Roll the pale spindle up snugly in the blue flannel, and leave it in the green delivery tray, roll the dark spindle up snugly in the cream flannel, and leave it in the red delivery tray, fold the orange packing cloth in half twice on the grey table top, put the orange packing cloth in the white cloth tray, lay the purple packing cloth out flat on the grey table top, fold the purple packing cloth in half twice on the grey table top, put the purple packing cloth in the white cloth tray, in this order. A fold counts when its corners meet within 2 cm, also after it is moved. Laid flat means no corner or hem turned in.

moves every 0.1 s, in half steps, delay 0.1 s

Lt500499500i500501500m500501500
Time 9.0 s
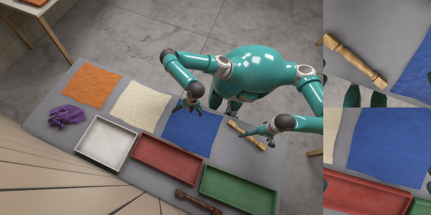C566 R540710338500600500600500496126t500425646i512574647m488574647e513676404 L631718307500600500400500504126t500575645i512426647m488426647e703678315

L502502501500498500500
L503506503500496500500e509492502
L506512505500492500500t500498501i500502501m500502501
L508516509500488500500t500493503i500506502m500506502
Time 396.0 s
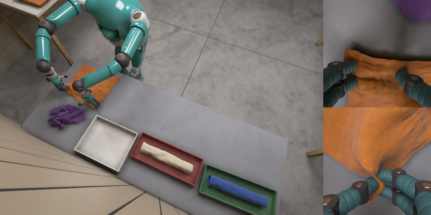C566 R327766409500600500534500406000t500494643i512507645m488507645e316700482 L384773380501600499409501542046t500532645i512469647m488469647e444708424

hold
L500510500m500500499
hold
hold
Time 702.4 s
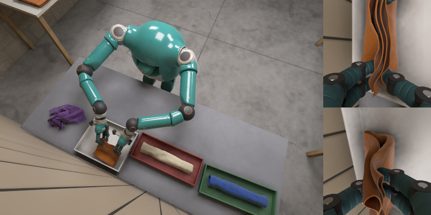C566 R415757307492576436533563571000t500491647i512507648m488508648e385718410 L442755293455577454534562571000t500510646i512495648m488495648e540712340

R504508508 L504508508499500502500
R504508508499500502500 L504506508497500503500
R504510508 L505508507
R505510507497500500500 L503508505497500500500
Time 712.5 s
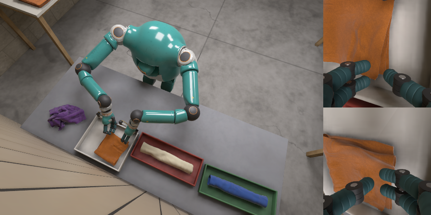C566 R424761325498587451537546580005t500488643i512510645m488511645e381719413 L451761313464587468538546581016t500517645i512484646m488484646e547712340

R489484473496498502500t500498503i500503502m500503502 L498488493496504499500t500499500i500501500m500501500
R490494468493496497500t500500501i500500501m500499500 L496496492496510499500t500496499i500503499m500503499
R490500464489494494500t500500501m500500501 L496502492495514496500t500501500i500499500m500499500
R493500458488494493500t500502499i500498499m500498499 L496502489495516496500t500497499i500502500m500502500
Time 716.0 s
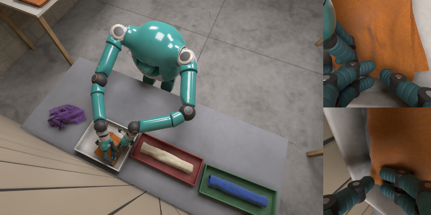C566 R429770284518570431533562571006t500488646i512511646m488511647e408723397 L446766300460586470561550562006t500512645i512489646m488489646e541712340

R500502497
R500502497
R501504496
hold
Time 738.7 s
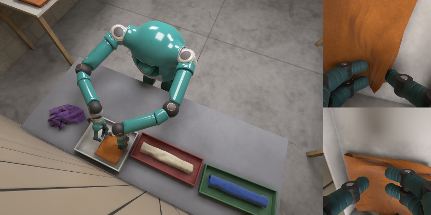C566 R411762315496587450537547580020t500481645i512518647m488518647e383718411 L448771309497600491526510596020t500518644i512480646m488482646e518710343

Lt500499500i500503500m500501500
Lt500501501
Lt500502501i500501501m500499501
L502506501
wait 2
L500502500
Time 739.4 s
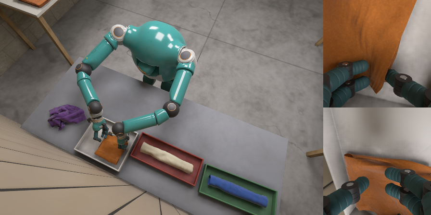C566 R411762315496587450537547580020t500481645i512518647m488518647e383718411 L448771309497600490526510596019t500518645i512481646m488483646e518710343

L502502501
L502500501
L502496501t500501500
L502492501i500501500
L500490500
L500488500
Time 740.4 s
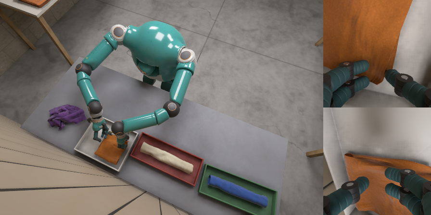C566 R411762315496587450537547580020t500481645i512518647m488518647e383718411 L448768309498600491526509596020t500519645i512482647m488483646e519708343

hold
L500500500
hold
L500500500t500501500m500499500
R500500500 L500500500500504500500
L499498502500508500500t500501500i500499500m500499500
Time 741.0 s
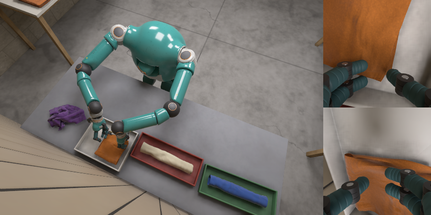C566 R411762315496587450537547580020t500481645i512518647m488518647e383718411 L448767310498600491526509596023t500521646i512480647m488480646e519708343

R497498500 L497496500500514500500m500499500
R496498502 L497494500500520500500t500501500i500498500m500498500
R496498502 L496494502500526500500t500501500
R496498502 L495494503500530500500t500502500
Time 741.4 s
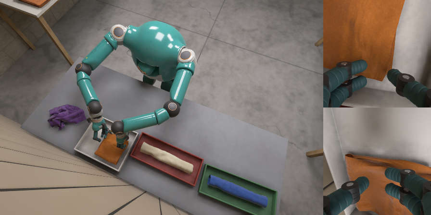C566 R411761315496587450537547580020t500481645i512518647m488518647e383717412 L448766310497600491535509593026t500522646i512479647m488479646e519708343

R496498502 L495494503502532501500i500499500m500499500
R495498503 L496494502503532500500i500499500m500499500
R495498503 L496496502501532498500t500502500i500498500m500498500
R493498502 L493496502500532500500
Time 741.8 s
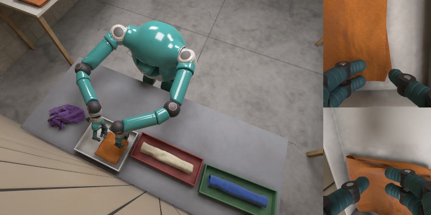C566 R410761316496587450537547580020t500481645i512518647m488518647e382717412 L447765310495600492553509584029t500524646i512478647m488478647e519707343

R493498502 L493496502500532500500t500502500i500498500m500498500
R493498502 L496498502500532500500
R495498503 L495498503500532500500t500502500i500498500m500498500
R495498503 L496500502500532500500
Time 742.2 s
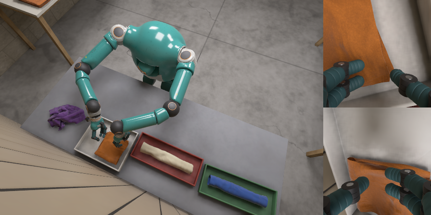C566 R408760316496587450537547580020t500481645i512518647m488518647e381717413 L445764311493600494574509567033t500526646i512475647m488475647e518707343

R495498503498500499500 L493500502500532500500t500502500i500498500m500498500
R492498504 L495502503502532501500
R493498505498498499500 L493502505502532501500t500503500i500497500m500497500
R495498506497498497500 L496502505500532500500t500501500i500499500m500499500e496494499
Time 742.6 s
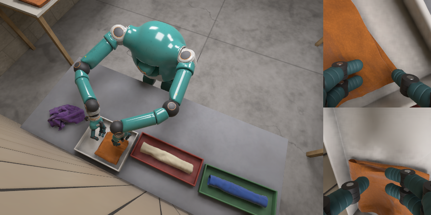C566 R407760317496586450537548580020t500481645i512518647m488518647e380717414 L444764311492600495586509550037t500527646i512474647m488474647e518707343

R494498508 L495502506500532500500t500503500i500497500m500497500
R492498507498498499500 L495502506500532500500t500501500i500499500m500499500
R494496508497498497500 L495506506500532500500t500503500i500497500m500497500
R494498508 L495508506500532500500t500501500i500499500m500499500
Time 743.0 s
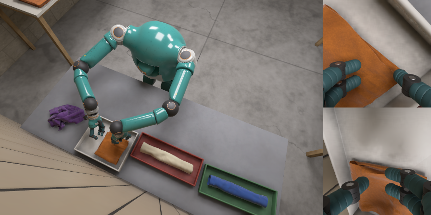C566 R406759319498586449537548579020t500481645i512518647m488518647e378717416 L443764312491600497596509528041t500530646i512471647m488471647e517707343

R492498509498500499500 L494506508500530500500t500503500i500497500m500497500
R494498508498498499500 L494506508501530498500t500501500i500499500m500499500
R494498508497498497500 L495508506501530498500t500503500i500497500m500497500
R494498508 L496508505500526500500t500501500i500499500m500499500
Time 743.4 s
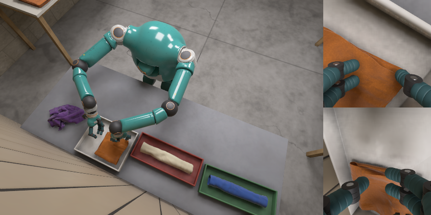C566 R404759320500585447537549579020t500481645i512518647m488518647e376718419 L442766314491600500600509502046t500532646i512469647m488469647e515708344

R495500506 L496506505500520500500t500502500i500497500m500497500
R498500506 L497504503500516500500t500502500
L499502502
hold
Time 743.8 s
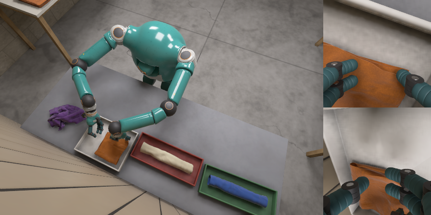C566 R403759322501584446537550578020t500481645i512518647m488518647e374718421 L441767315492600501599508485050t500534646i512467647m488467647e514708344

hold
hold
R500500500498500499500
hold
hold
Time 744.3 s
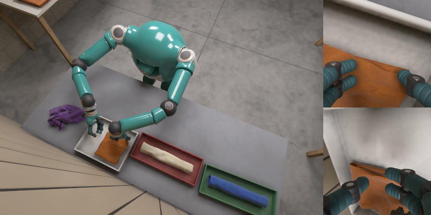C566 R403759322501584446537550578020t500481645i512518647m488518647e374718421 L441767315492600501598508485052t500535646i512466647m488466647e514709344

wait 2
L500502500
L499504502
L499506502
L500506500
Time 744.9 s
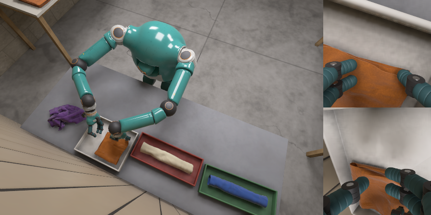C566 R403759322501584446537550578020t500481645i512518647m488518647e374718421 L441768315492600501598508485052t500535646i512466647m488466647e514709344

L498506499
L498506499
L499506502
L500506500
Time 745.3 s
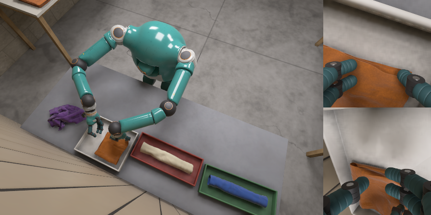C566 R403759322501584446537550578020t500481645i512518647m488518647e374718421 L441769315492600501598508485052t500535646i512466647m488466647e514709345

hold
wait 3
L499502502
L499504502
L500506500
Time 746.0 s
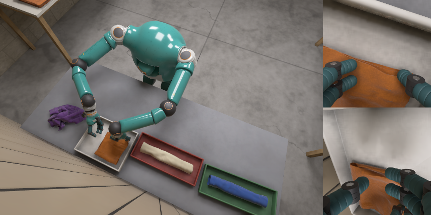C566 R403759322501584446537550578020t500481645i512518647m488518647e374718421 L441770315492600501598508485052t500535646i512466647m488466647e514710345

L500506500
L500506500
L500506500
L500506500502502501500
hold
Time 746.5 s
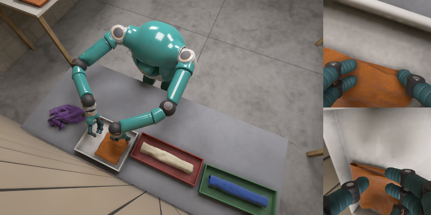C566 R403758322501584446537550578020t500481645i512518647m488518647e374718421 L441770315492600501598508485052t500535646i512466647m488466647e513710345

hold
hold
L500504500
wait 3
L500504500500500500500
hold
hold
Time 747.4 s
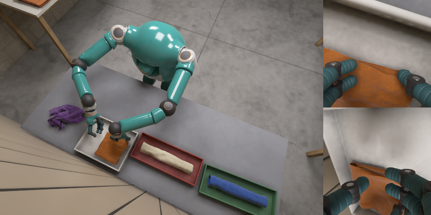C566 R403759322501584446537550578020t500481645i512518647m488518647e374718421 L441770315492600501598508484052t500535645i512466647m488466647e513710345

L500506500500500500500
hold
L500504500
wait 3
L500504500500500500500
hold
hold
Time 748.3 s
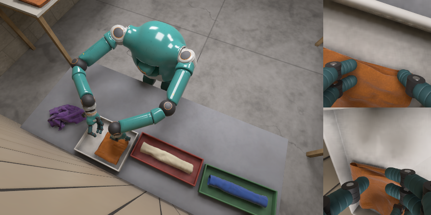C566 R403759322501584446537550578020t500481645i512518647m488518647e374718421 L441770315493600501598507484052t500535645i512466647m488466647e513710345

L500506500500500500500
hold
Lt500501500
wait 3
L500504500501500498500
hold
hold
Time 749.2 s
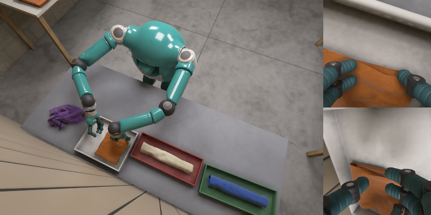C566 R403759322501584446537550578020t500481645i512518647m488518647e374718421 L441771315494600501599506484052t500535645i512466647m488466647e512710345

L500504500
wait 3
L500506500500500500500
hold
L500504500500500497500
Lt500501501
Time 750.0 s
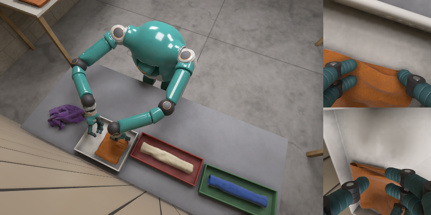C566 R403758322501584446537550578020t500481645i512518647m488518647e374718421 L441771315495600501599505484052t500535645i512466647m488466647e512710346

L500504500500500500500
hold
L501506498
hold
L500506500
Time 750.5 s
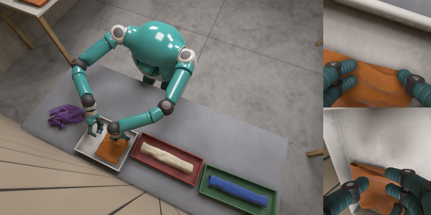C566 R403758322501584446537550578020t500481645i512518647m488518647e374718421 L441771315495600501599505484052t500535646i512466647m488466647e511710346

hold
hold
Li500500499
L500506500500500500500t500502500
hold
L501504498
L501504498t500501500i500500501
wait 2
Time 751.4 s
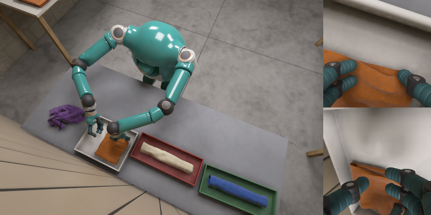C566 R403759322501584446537550578020t500481645i512518647m488518647e374718421 L440771315496600501599504484052t500535645i512466646m488466647e511710346

hold
L500506500
L500506500500500497500
hold
L501506498500500500500
hold
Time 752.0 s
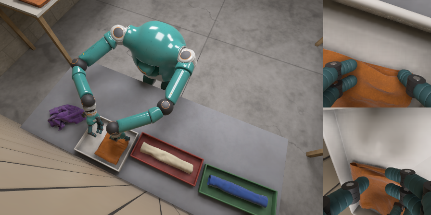C566 R403758322501584446537550578020t500481645i512518647m488518647e374718421 L440771316497600500599503484052t500536645i512466647m488466647e510710346

hold
Li500499500
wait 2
L500504500i500498500m500498500
hold
L497506500t500503501i500497500m500497500
Lm500497500
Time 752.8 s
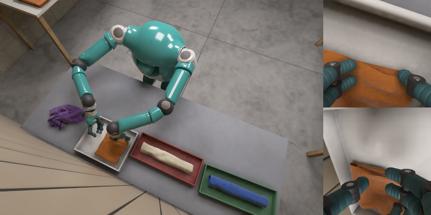C566 R403759322501584446537550578020t500481645i512518647m488518647e374718421 L440771315496600501599504484053t500535645i512465646m488465647e510710346

Lt500504500i500496500m500496500
L497506500t500504500
Lt500505500i500495500m500498500
hold
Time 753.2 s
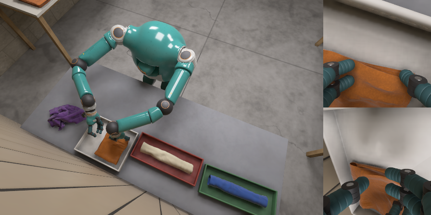C566 R403759322501584446537550578020t500481645i512518647m488518647e374718421 L440771316496600500599504484058t500538645i512463646m488462646e510710347

L498504499t500505500i500495500m500498500
hold
L498506499t500505500i500495500m500498500
hold
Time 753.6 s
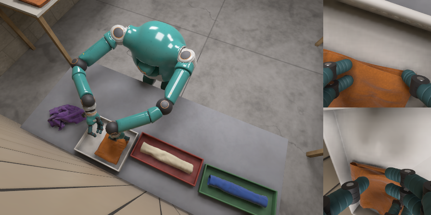C566 R403759322501584446537550578020t500481645i512518647m488518647e374718421 L439771316496600501599504484063t500541645i512460646m488461646e509710347

L500504500
Li500498501
hold
Lt500501500m500501500
Lt500496500i500503500m500503500
L500500500t500492500i500506500m500505500
Lm500505500
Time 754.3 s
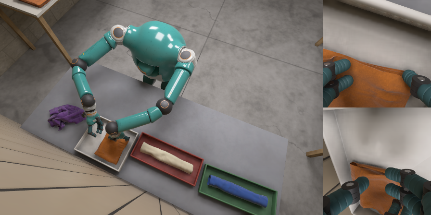C566 R403758322501584446537550578020t500481645i512518647m488518647e374718421 L439771316496600501599504484064t500541645i512458647m488462646e509710347

L500498500i500505500m500504500
L501494498t500497500i500504500m500504500
L501488498
L500484500i500503500
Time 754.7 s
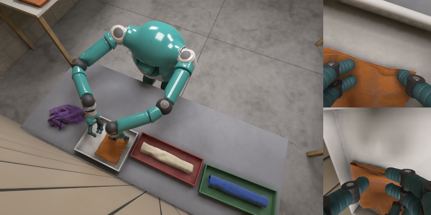C566 R403759322501584446537550578020t500481645i512518647m488518647e374718421 L439770316496600501599504484052t500534645i512464647m488467646e509709347

L500482500t500507500i500496500m500493500
L501484498
L501490498
hold
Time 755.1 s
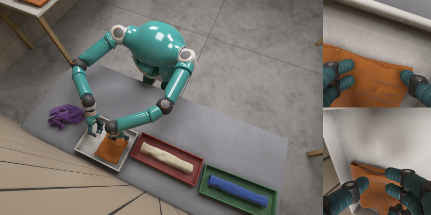C566 R403758322501584446537550578020t500481645i512518647m488518647e374718421 L439766315496600500599504484060t500539645i512462647m488462646e509708346

hold
R500500500 L501496496500498500500i500499500
L502492494500494503500
L503486490501488506500
L504484485501486506500
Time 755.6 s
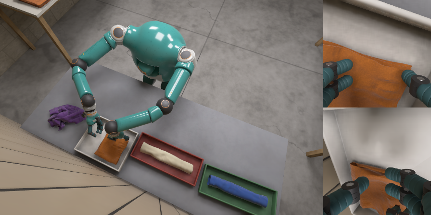C566 R403758322501584446537550578020t500481645i512518647m488518647e374718421 L439766315496600500599504485063t500541645i512461647m488461646e510707346

L505478481499484507500
L505476481501480508500
L505478481501482508500
L504482483501484506500
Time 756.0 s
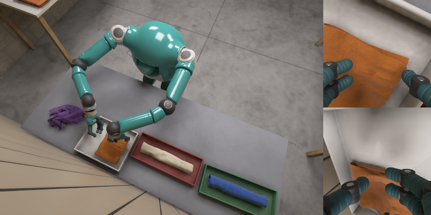C566 R403758322501584446537550578020t500481645i512518647m488518647e374718421 L440761311490600500599510498063t500541645i512461647m488460646e513706345

L503486487499488504500
L502490491500492503500
L501494496
L501498498500498500500
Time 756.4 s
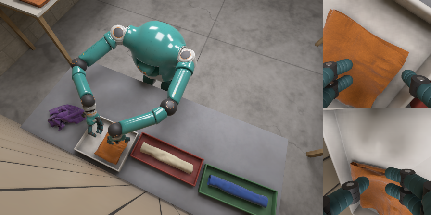C566 R403758322501584446537550578020t500481645i512518647m488518647e374718421 L441757308486599499599514507063t500541645i512461647m488460646e515705344

hold
hold
L498502499500498503500
L495504496499494507500
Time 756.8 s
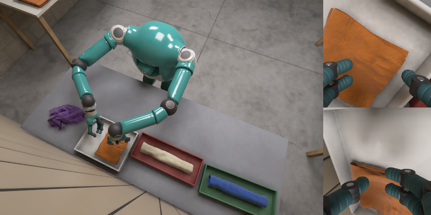C566 R403758322501584446537550578020t500481645i512518647m488518647e374718421 L441757308486599499599514508063t500541645i512461647m488460646e515704344

L494508495497490510500
L494510495497486513500
L494514495497484516500
L495516496496480517500
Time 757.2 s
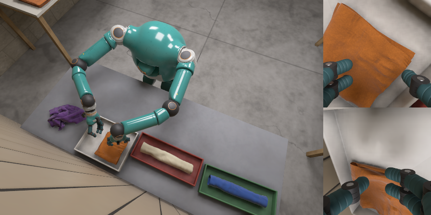C566 R403758322501584446537550578020t500481645i512518647m488518647e374718421 L440759307480598496597521515063t500541645i512461647m488460646e518707343

L497516497496480517500
L500516500496482517500
L502518501496486515500
L504516501497490510500
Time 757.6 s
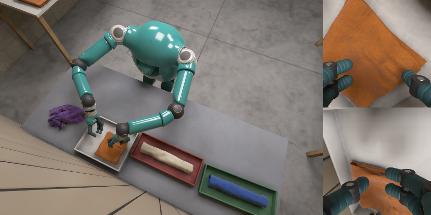C566 R403758322501584446537550578020t500481645i512518647m488518647e374718421 L439761306470595491591532526063t500541645i512461647m488460646e526711341

L507514503499494504500
L509514505
L509512505
L507508503
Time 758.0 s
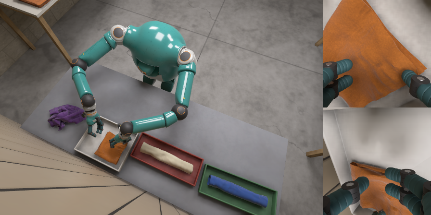C566 R403758322501584446537550578020t500481645i512518647m488518647e374718421 L440765307465593487587538531063t500541645i512461647m488460646e530714341

L504504501
hold
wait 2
L500502500
L499504502
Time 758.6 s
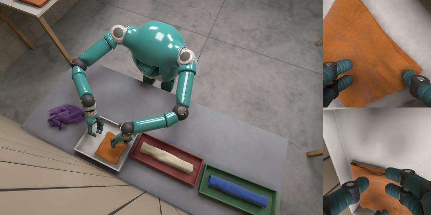C566 R403758322501584446537550578020t500481645i512518647m488518647e374718421 L441766307465593487587537531063t500541645i512461647m488460646e532715341

L497504500
L498504499
L498504499
hold
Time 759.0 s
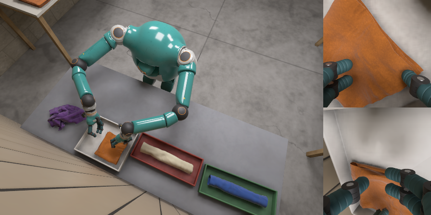C566 R403758322501584446537550578020t500481645i512518647m488518647e374718421 L441767307465593487587537531063t500541645i512461647m488460646e531715341

hold
L498504499
Lt500501501
L499504502
hold
L500506500
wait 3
Lt500502500
L500504500
hold
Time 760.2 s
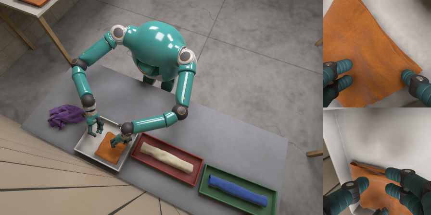C566 R403759322501584446537550578020t500481645i512518647m488518647e374718421 L441767307465593487587537531063t500540646i512461647m488460646e531715341

hold
hold
L499506502t500502500
hold
hold
L500504500t500503500
hold
L500506500
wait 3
L500500500
L500498500t500503501
L500494500
